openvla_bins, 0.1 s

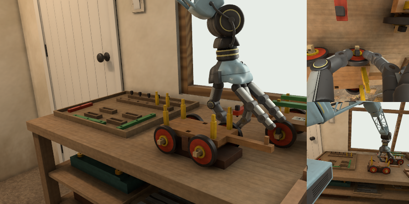R 227 54 817, 13 97 20, 71 6 -71, 23, tips 0 -24 176, 30 125 157, 0 22 178, -30 123 159. Camera 1181, -6 -96 -26

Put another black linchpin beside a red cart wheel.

128 119 129 128 125 127 37 128 129 128 128 128 128 128 128 128 128 128 128
